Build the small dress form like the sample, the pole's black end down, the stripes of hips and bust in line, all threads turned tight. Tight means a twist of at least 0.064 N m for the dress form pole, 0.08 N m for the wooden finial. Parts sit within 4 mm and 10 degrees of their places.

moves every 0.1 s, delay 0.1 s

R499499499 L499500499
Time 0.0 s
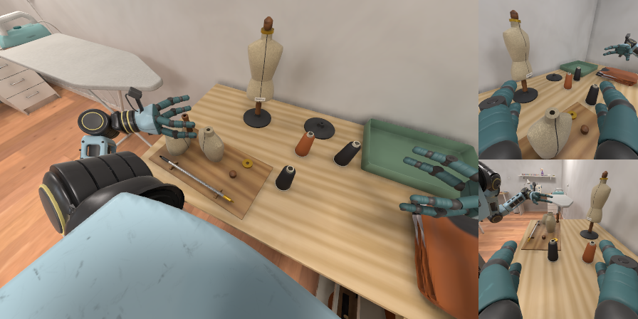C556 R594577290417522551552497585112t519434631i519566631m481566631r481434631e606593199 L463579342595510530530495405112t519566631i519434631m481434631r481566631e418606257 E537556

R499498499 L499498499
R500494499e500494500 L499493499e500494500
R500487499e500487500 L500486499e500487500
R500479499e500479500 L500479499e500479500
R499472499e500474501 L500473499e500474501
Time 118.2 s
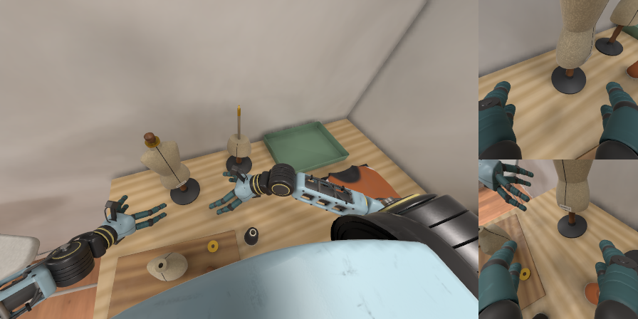C555 R484632300421561510521512597112t519434631i519566631m481566631r481434631e599603269 L411638295515563576598500481112t519573627i519427627m481427627r481573627e378555198 E481555

R473513438506489506500 L432493500493499502500
R475511437505490504500 L440493501494499502500
R477509435505491504500 L451494502495500501500
R478507432505491502500 L468495504e498476522
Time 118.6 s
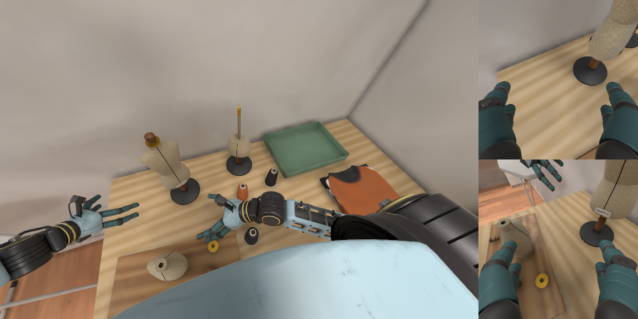C555 R475636281417556504509506599112t519434631i519566631m481566631r481434631e594608259 L389637295514569571598500481112t519573627i519427627m481427627r481573627e377544202 E481555

R480506430505492502500 Le499486515
R484504436504494501500 L494498501
R488502445502495500500
R493500463501497500500
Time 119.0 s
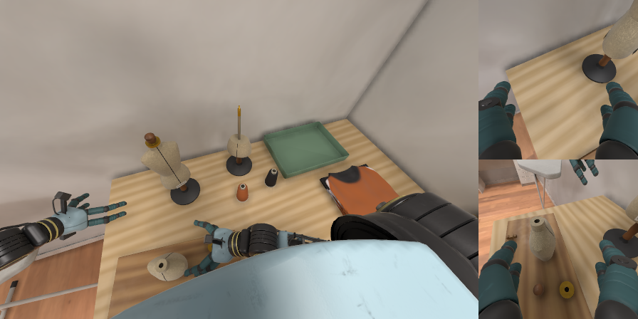C555 R468638259416554500501501600112t519434631i519566631m481566631r481434631e590610245 L383636295514571570598500481112t519573627i519427627m481427627r481573627e377541206 E481555

R496500480
R499500492
hold
hold
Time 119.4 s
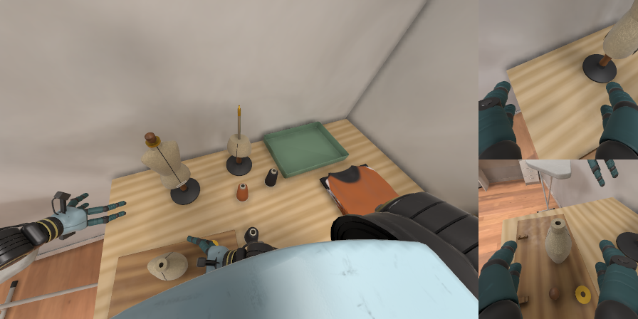C555 R467638253416554499499500600112t519434631i519566631m481566631r481434631e589610242 L383636296514570570598500481112t519573627i519427627m481427627r481573627e377541206 E481555

hold
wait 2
R502500500 L503499500
R503500499
hold
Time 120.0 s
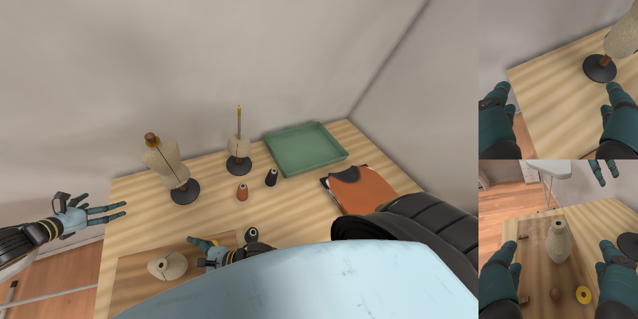C555 R467638252416554499499500600112t519434631i519566631m481566631r481434631e589610242 L383636295514571570598500481112t519573627i519427627m481427627r481573627e377541206 E481555

hold
hold
R493509500
R484518501
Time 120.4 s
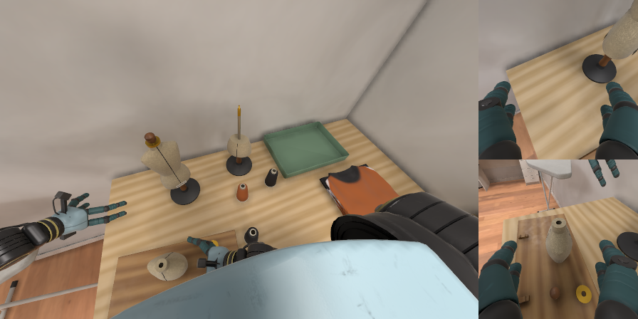C555 R467639252416554499499500600112t519434631i519566631m481566631r481434631e589609242 L384636296514571570598500481112t519573627i519427627m481427627r481573627e377541206 E481555

R475527501
R471531501501500500500e470516503
R469533500e468515504
R470533500
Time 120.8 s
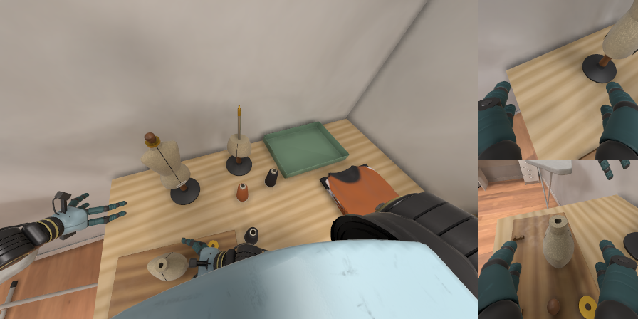C555 R458648252416555499499500600112t519434631i519566631m481566631r481434631e580614243 L384636295514571570598500481112t519573627i519427627m481427627r481573627e377541206 E481555

R473529500
R477526500
R480522500
R483519500
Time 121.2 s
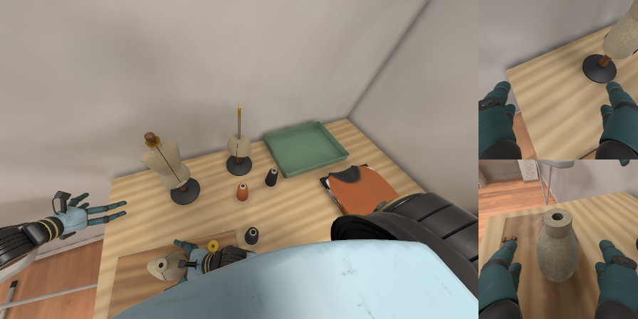C555 R450656252416554499499499600112t519434631i519566631m481566631r481434631e573616243 L384636296514571570598500481112t519573627i519427627m481427627r481573627e377540206 E481555

R485517499
R487515499
R491511499
R495506500
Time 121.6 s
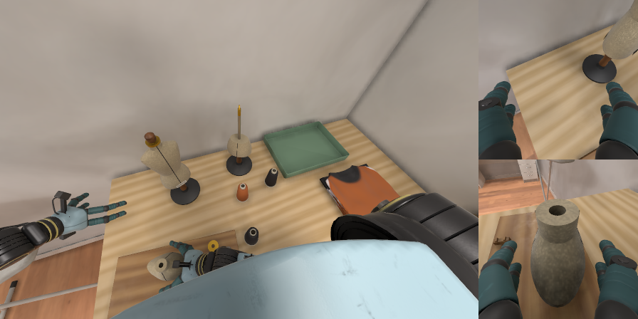C555 R445662252416554499499499600112t519434631i519566631m481566631r481434631e567618244 L384636296514571570598500481112t519573627i519427627m481427627r481573627e377541206 E481555

hold
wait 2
Rt500505500i500495500m500495500r500505500
hold
Rt500505500
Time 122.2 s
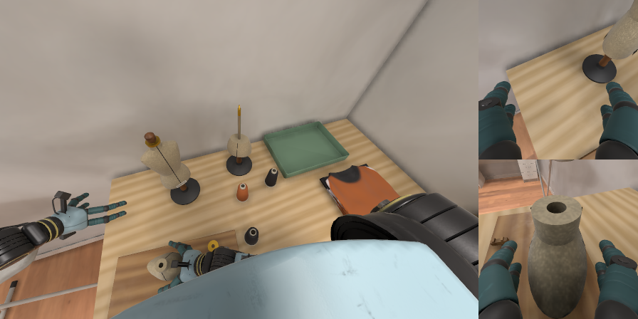C555 R444663252416554499499499600110t519437631i519563631m481563631r481437631e565618244 L384636296514571570598500481112t519573627i519427627m481427627r481573627e377541206 E481555

Rt500504500i500496500m500496500r500504500
Rt500504500i500496500m500496500r500504500
Rt500504500i500496500m500496500r500504500
Rt500504500i500496500m500496500r500504500
Rt500504500i500496500m500496500r500504500
Rt500504500i500496500m500496500r500504500
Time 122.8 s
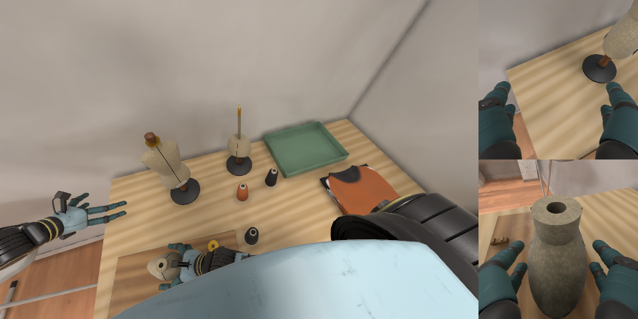C555 R444663252416555499499499600091t519447631i519554631m481554631r481446631e565618244 L384636296514571570598500481112t519573627i519427627m481427627r481573627e377541206 E481555

Rt500504500i500496500m500496500r500504500
Rt500504500i500496500m500496500r500504500
Rt500504500i500496500m500496500r500504500
Rt500504500i500496500m500496500r500504500
Rt500504500i500496500m500496500r500504500
Rt500504500i500496500m500496500r500504500
Rt500504500i500496500m500496500r500504500
Rt500504500i500496500m500496500r500504500
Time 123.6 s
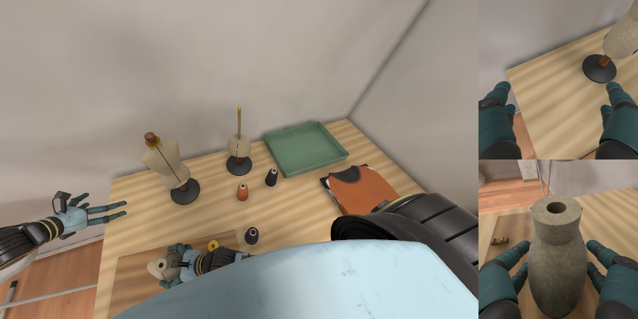C555 R444663252416555499499499600074t519456631i519546631m481546631r481454631e565618244 L384636296514571570598500481112t519573627i519427627m481427627r481573627e377541206 E481555

Rt500504500i500496500m500496500r500504500
Rt500499500i500496500m500501500r500504500
Rt500499500i500496500r500499500
Rt500505500i500494500m500493500r500507500
Rt500511499i500485499m500484499r500515499
R501498499t500515499i500478498m500477498r500523498
R501492499
R501485499t500513499
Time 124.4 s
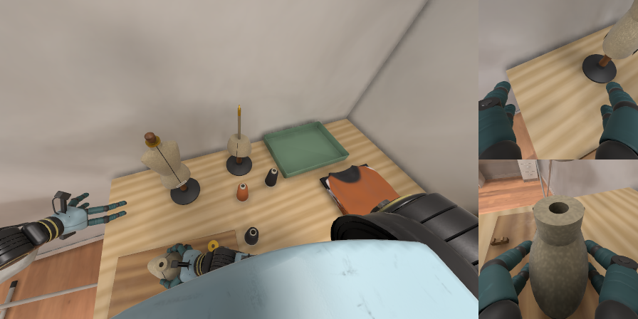C555 R444663252416555499499499600068t519459631i519542631m481544631r481456631e565618244 L384636296514571570598500481112t519573627i519427627m481427627r481573627e377540206 E481555

R501478500
R501475500
R501475500
R501477499
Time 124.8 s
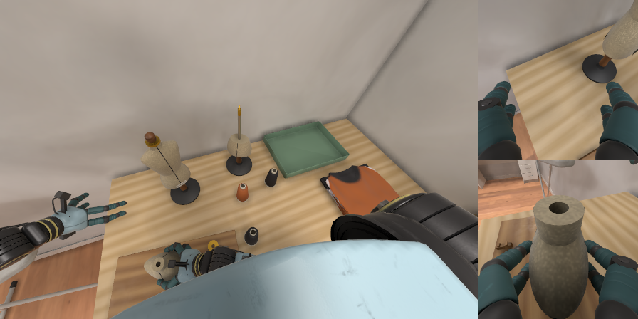C555 R444656252416555499499500600068t519459631i519542631m481544631r481457631e566618243 L384636296514571570598500481112t519573627i519427627m481427627r481573627e377541206 E481555

R501484499
hold
hold
hold
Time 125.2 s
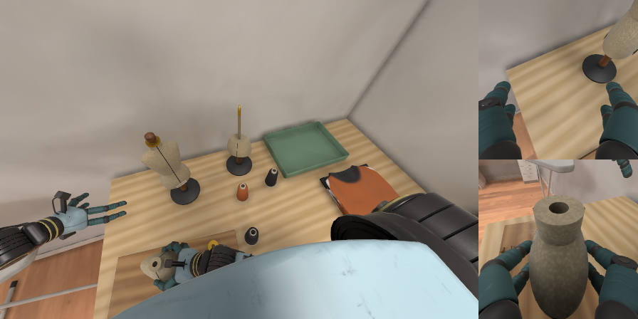C555 R444652252416555499499499600068t519459631i519542631m481544631r481457631e566617242 L384636296514571570598500481112t519573627i519427627m481427627r481573627e377541206 E481555

hold
R504492512500501500500
R507484525500502500500e504502515
R511473541500504500500e506503523
R514466552500504500500e507502528
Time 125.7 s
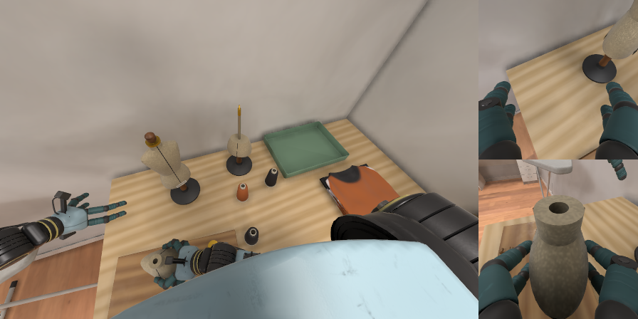C555 R445650255416555500500500600068t519459631i519542631m481544631r481457631e567618243 L384636296514570570598500481112t519573627i519427627m481427627r481573627e377541206 E481555

R517460557500505500500e507501530
R519457558500504501500
R521455556500504500500
R522453555500504501500
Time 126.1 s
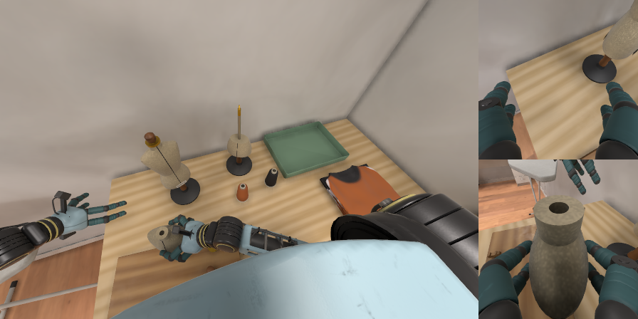C555 R450637275416555504505500600068t519459631i519542631m481544631r481457631e570618255 L384636295514571570598500481112t519573627i519427627m481427627r481573627e377541205 E481555

R523451554501504500500
R525450553501504500500
R526449552501504500500
R527450551500504500500
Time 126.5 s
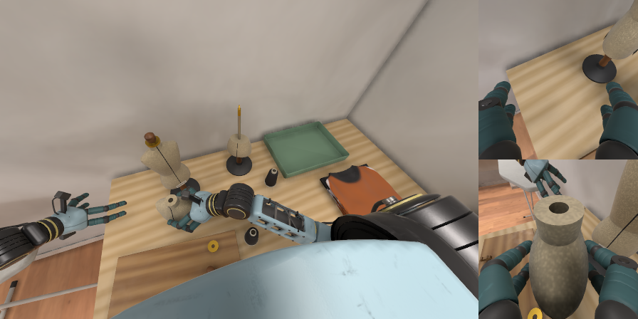C555 R456624290417555507509500600068t519459631i519542631m481544631r481457631e571617263 L384636295514571570598500481112t519573627i519427627m481427627r481573627e377541205 E481555

R528450550500504501500
R529449549500504501500
R530449549501504500500
R530449548501504500500
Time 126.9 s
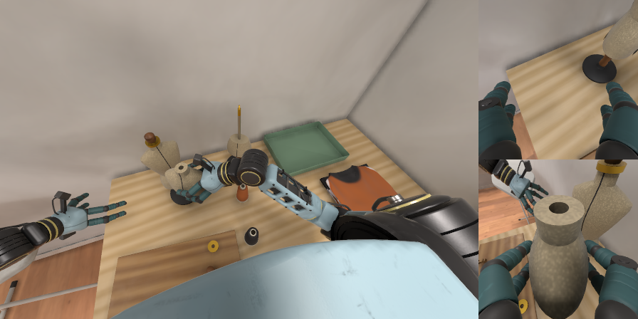C555 R465606308417555511513500599068t519459631i519542631m481544631r481457631e572614277 L384636295514571570598500481112t519573627i519427627m481427627r481573627e377541205 E481555

R531449549501504500500
R532450549500504500500
R533450549500504500500
R534451548500504500500
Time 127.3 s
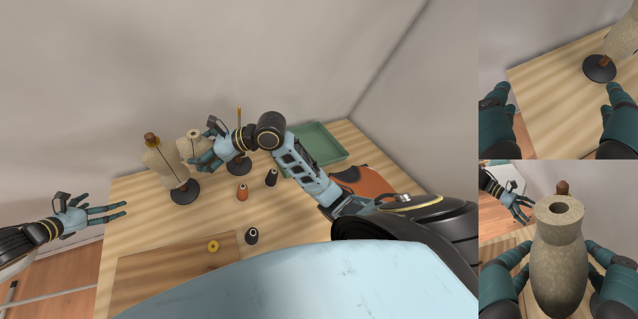C555 R473592322418555514516500599068t519459631i519542631m481544631r481457631e572610286 L384636295514571570598500481112t519573627i519427627m481427627r481573627e377541205 E481555

R535452549501504501500
R536454550501504501500
R537456551
R537460553500504500500
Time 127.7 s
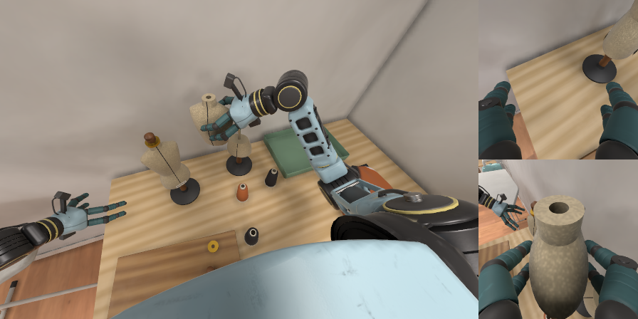C555 R485575340418555518521500598068t519459631i519542631m481544631r481457631e572600300 L384636295514571570598500481112t519573627i519427627m481427627r481573627e377541205 E481555

R538467555500504500500
R537477557500504500500
R532490551
R525501541501503500500
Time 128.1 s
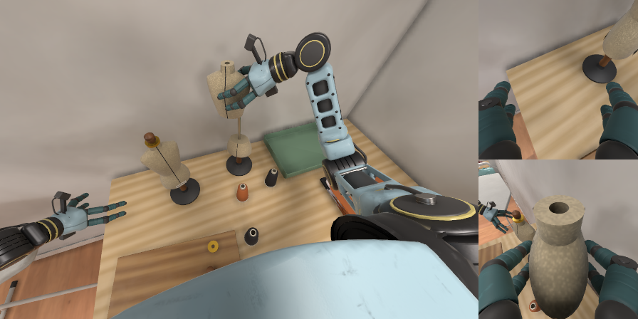C555 R495566356419555520524500597068t519459631i519542631m481544631r481457631e573593306 L384636295514571570598500481112t519573627i519427627m481427627r481573627e377541205 E481555

R515506526
hold
hold
hold
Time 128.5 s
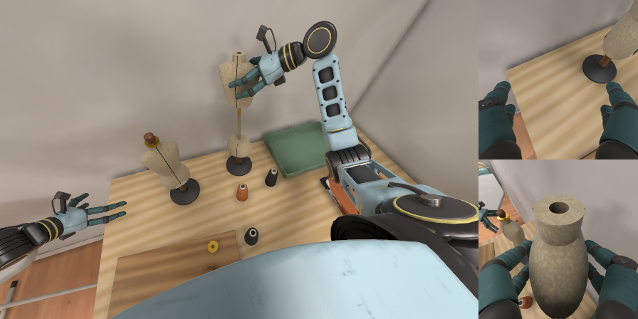C555 R501567367419555522526500597068t519459631i519542631m481544631r481457631e573590308 L384636295514571570598500481112t519573627i519427627m481427627r481573627e377540205 E481555

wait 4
R501499498
hold
hold
hold
R500503500
R500507500500500501500
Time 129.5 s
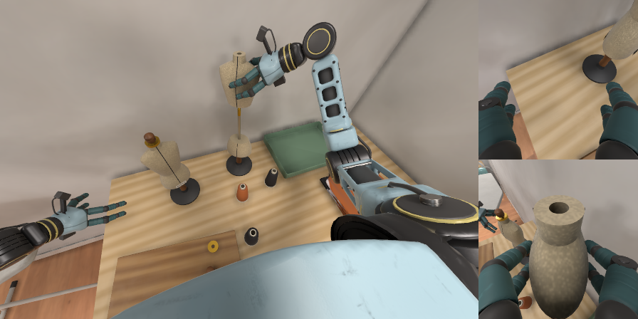C555 R501567367419555522526499597068t519459631i519542631m481544631r481457631e574590308 L384636295514571570598500481112t519573627i519427627m481427627r481573627e377541205 E481555

R500511500
R501512499
R501512499
R501514499
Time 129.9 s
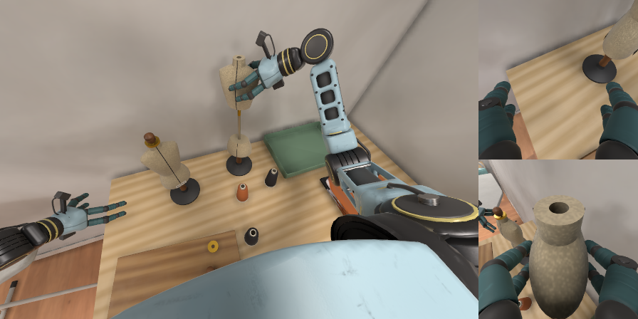C555 R501570367419554522526500597068t519459631i519542631m481544631r481457631e574592306 L384636295514571570598500481112t519573627i519427627m481427627r481573627e377541205 E481555

R501520499
R501529499
R501540499
R502549499
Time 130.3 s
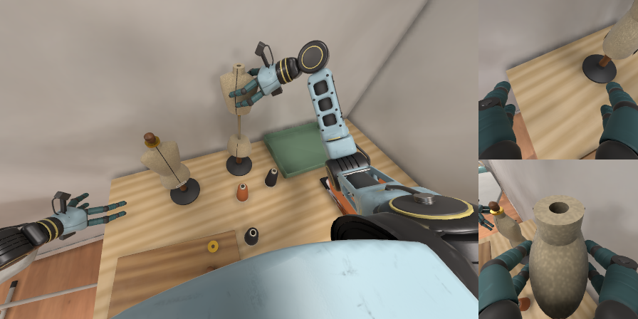C555 R501577367419554522526500597068t519459631i519542631m481544631r481457631e575596302 L384636295514571570598500481112t519573627i519427627m481427627r481573627e377540205 E481555

R502555499
R501557499
R501558499
R501556498
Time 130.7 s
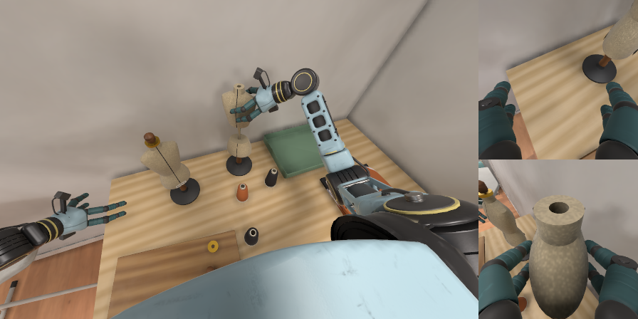C555 R501592368419554522526500597068t519459631i519542631m481544631r481457631e576601297 L384636295514571570598500481112t519573627i519427627m481427627r481573627e377540205 E481555

R501547499
R501535499
R501524499
R501516498
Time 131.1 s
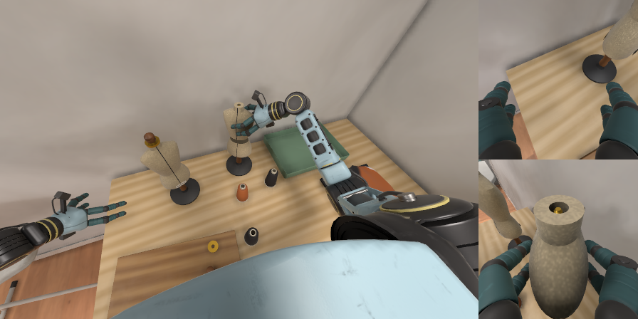C555 R501608368419554522526500597068t519459631i519542631m481544631r481457631e576605291 L384636295514571570598500481112t519573627i519427627m481427627r481573627e377540205 E481555

R501509499
hold
hold
hold
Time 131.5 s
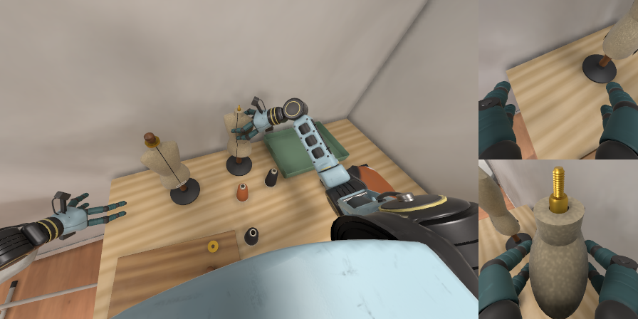C555 R501613368419554522526499597068t519459631i519542631m481544631r481457631e576606289 L384636295514571570598500481112t519573627i519427627m481427627r481573627e377541205 E481555

Ri501479498m501479498r501521498
Rt499507501i501485500m501485501r501515501
Rt500498502i500500503m500499503r500501503
Rt500483501i500511502m500509502r500490502
R501500499t500478500i500522499m500521499r500479499
Rt500483499i500520498
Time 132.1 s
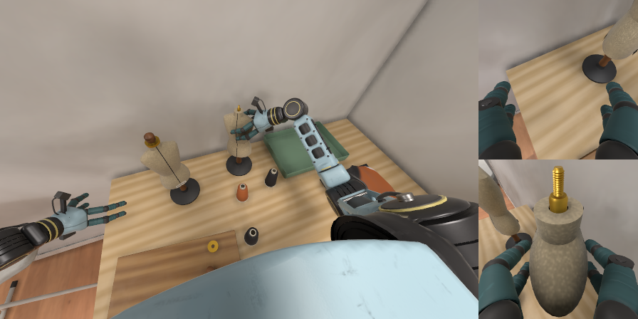C555 R501613368419554522526499597092t519444633i519552633m481553633r481447633e576606289 L384636295514571570598500481112t519573627i519427627m481427627r481573627e377541205 E481555

Rt500490499i500514498r500486498
Rt500496499
hold
R503498498t500505500i500495500m500495500r500506500
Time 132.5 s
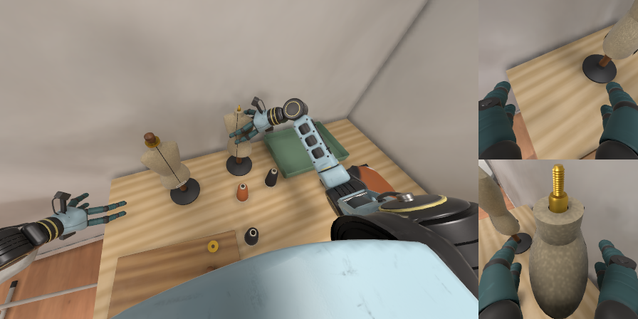C555 R501613367419554522526499597112t519434632i519566631m481565631r481434631e576606289 L384636295514571570598500481112t519573627i519427627m481427627r481573627e377541205 E481555

R513492496t500512500i500488500m500489500r500512500
R525483493m500489500
R541473488t500510499i500490499m500490499r500510499
R552466484t500510499i500490499m500490499r500510499
